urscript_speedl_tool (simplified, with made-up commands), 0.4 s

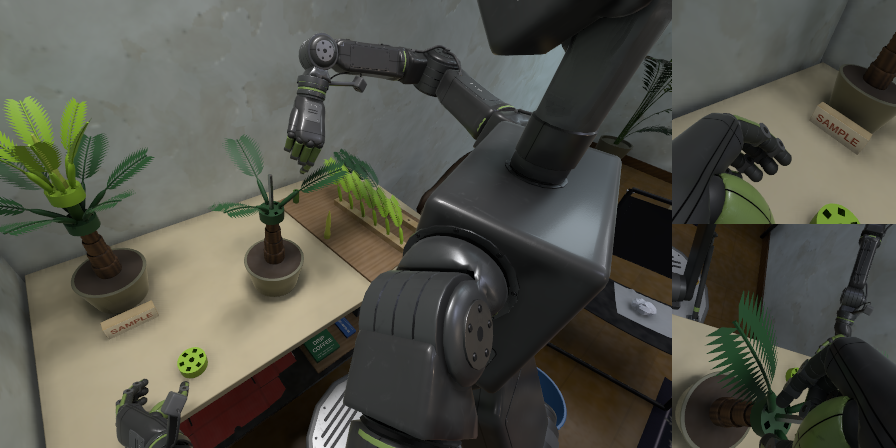R -41 385 640, -26 96 12, 16 16 -97, 13, tips 15 27 124, 15 67 126, 7 43 74, -10 40 66, -21 39 60. L -268 659 252, -4 58 82, 100 0 5, 58, tips 15 -11 124, 21 -83 126, 4 -83 125, -13 -84 122, -28 -85 109. Base. Camera 745, 6 66 75, 100 -9 0

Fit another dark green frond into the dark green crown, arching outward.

right: speedl(in_tool([0.069, -0.118, -0.012, 0.27, 0.17, 0.99]), a=5)
right: rq_move(221)
right: set_thumb([0.000, 0.000, 0.000])
right: set_index([0.000, 0.000, 0.000])
right: set_middle([0.000, 0.000, 0.000])
right: set_ring([0.000, 0.000, 0.000])
right: set_little([0.000, 0.000, 0.000])
left: speedl(in_tool([0.001, 0.001, 0.000, 0.00, 0.00, 0.00]), a=5)
left: rq_move(101)
left: set_thumb([0.000, 0.000, 0.000])
left: set_index([0.000, 0.000, 0.000])
left: set_middle([0.000, 0.000, 0.000])
left: set_ring([0.000, 0.000, 0.000])
left: set_little([0.000, 0.000, 0.000])
set_base([0.000, 0.000, 0.000])
